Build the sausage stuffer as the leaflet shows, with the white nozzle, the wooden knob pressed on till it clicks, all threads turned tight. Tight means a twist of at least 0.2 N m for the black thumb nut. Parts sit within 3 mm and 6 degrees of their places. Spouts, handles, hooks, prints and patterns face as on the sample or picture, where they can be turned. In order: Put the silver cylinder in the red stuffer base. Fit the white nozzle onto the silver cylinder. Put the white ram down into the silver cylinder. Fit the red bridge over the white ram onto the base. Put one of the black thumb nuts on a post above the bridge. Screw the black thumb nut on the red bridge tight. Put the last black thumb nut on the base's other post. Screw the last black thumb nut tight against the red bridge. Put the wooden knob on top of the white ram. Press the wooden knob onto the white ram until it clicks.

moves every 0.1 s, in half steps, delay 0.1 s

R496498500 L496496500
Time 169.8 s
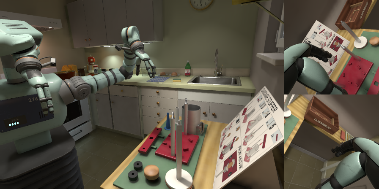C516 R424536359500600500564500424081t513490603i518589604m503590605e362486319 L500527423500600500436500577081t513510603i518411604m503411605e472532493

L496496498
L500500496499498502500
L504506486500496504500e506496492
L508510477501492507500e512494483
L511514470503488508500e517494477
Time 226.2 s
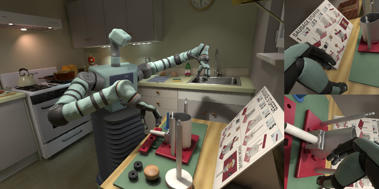C516 R505579400511590458597499525035t513516605i518563606m503563605e409561400 L585547477467594491474500596039t513487604i518435606m504435605e573522571

R487478461535542505500
R487480461535542500500
R486480463536540499500
R485480460535540496500
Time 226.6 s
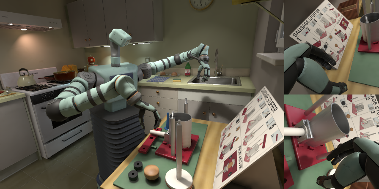C516 R502574391499599487599500489035t513516605i518563606m503563605e409553398 L585547477467594491474500596039t513487604i518435606m504435605e573522571

R483480460535542491500
R485480460534542489500
R487480461532542488500
R489480462531540485500
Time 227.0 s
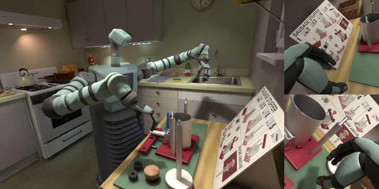C516 R500571383505599510592500461035t513516605i518563606m503563605e407551398 L585547476467594491474500596039t513487604i518435606m504435605e573522571

R489480462531540481500
R492480464530542478500
R497478463526542477500
R499478462524542476500
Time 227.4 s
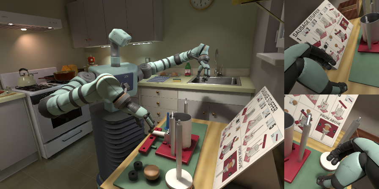C516 R499566374528591530573500431035t513516605i518563606m503563605e402550398 L585547476467594491474500596039t513487604i518435606m504435605e573522571

R500478465523542473500
R504476467520542470500e491520505
R507476466518542469500
R508476467517542468500
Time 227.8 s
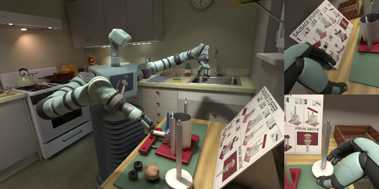C516 R501562367553579531551500414035t513516605i518563606m503563605e400552399 L585547476467594491474500596039t513487604i518435606m504435605e573522571

R512476468513542466500
R517476468508540467500
R518474469507540466500
R519476473506538468500
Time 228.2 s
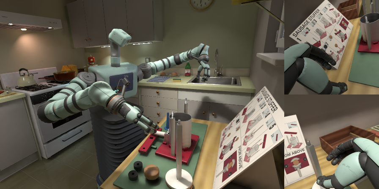C516 R506555358581557515518500402035t513516605i518563606m503563605e400558400 L585547476467594491474500596039t513487604i518435606m504435605e573522571

R517478477503534473500
R511484485501524478500
R506490492499514487500
R502494496499508493500
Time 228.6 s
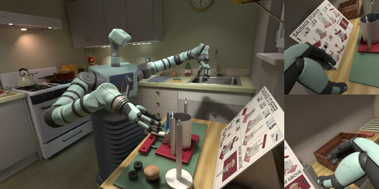C516 R509552354590543500499500400035t513516605i518563606m503563605e405563401 L585547476467594491474500596039t513487604i518435606m504435605e573522571

hold
hold
hold
R505500502
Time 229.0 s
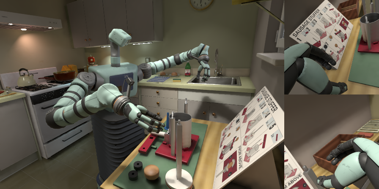C516 R509552353591541498498500400035t513516605i518563606m503563605e405564401 L585547476467594491474500596039t513487604i518435606m504435605e573522571

R516504503499500502500
R530510502
R541516501
R543518502
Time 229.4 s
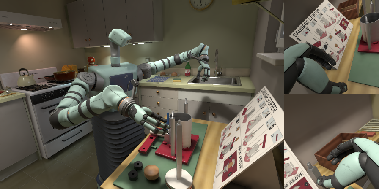C516 R516555353591542498498500400035t513516605i518563606m503563605e412566401 L585547476467594491474500596039t513487604i518435606m504435605e573522571

R539516502
R528508502
R517506501
R506502501
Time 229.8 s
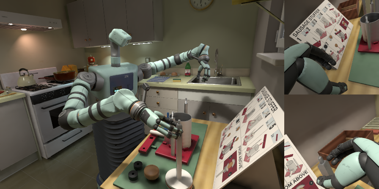C516 R523558353591542498498500400035t513516605i518563606m503563605e418567402 L585547476467594491474500596039t513487604i518435606m504435605e573522571

hold
hold
Rt500504500i500495500m500497500
Rt500509500i500490500m500492500
Rt500512500i500488500m500488500
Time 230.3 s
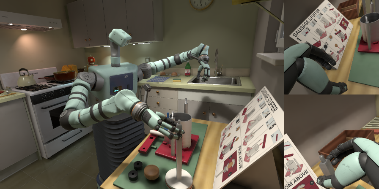C516 R523558353591542498498500400029t513519605i518559606m504561605e418567402 L585547477467594491474500596039t513487604i518435606m504435605e573522571

Rt500506500i500493500m500489500
Rt500505500i500495500m500495500
Rt500504499i500495499
Rt501512496i499490497m500498498
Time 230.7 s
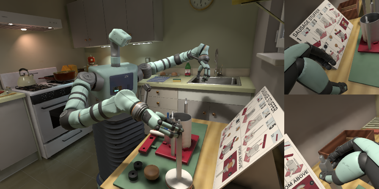C516 R523558353591542498498500400013t513526605i518551606m503552606e418567402 L585547476467594491474500596039t513487604i518435606m504435605e573522571

Rt502519493i499486494m500495497
Rt502516494i499488495
Rt502516494i499487495m500495498
Rt502517494
Rt502518494i499486495m500494498
hold
Rt502517494
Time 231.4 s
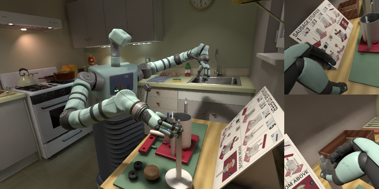C516 R523558353591542498498500400010t512528604i517550606m503551605e418567402 L585547477467594491474500596039t513487604i518435606m504435605e573522571

R497488501t502515495i500488496m501495499
R497476501t502512496i500489497m501496499
R498458504t502510497i500491497m501497499
R502446505t502508497i500492497m500498498
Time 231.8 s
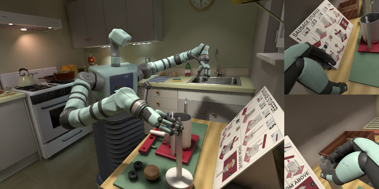C516 R523554353591542498498500400010t512528604i518550606m504551605e419565402 L585547476467594491474500596039t513487604i518435606m504435605e573522572

R507436508500496500500t502506498i500494498m500499499
R516432509500492500500t502505499i500496499
R527434514499488502500t502508498i499495498m500498499
R539436520499484502500t503513497i499491497m500496499
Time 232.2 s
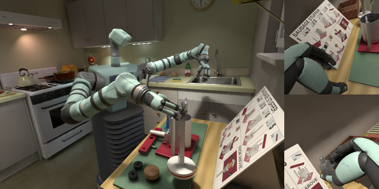C516 R527541355590543503504500400012t512527604i518550606m504552605e425557400 L585547476467594491474500596039t513487604i518435606m504435605e573522572

R550438525501478503500t503513496
R559438529500474504500t503513496i500490497
R562440537498470504500t503511497i500491497
R561442545498466504500t503509497i499492497m500497499
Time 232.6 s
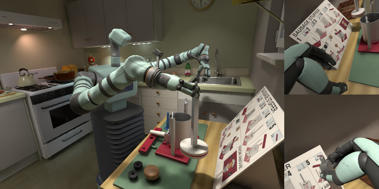C516 R541528362586546520523500403011t512527604i518550606m503551605e437546401 L585547476467594491474500596039t513487604i518435606m504435605e573522572

R552446550498464504500t503507498i499494498m500498499
R541450556496462505500t503506498i499495498m500499499
R524458563496460505500
R506464569498460504500
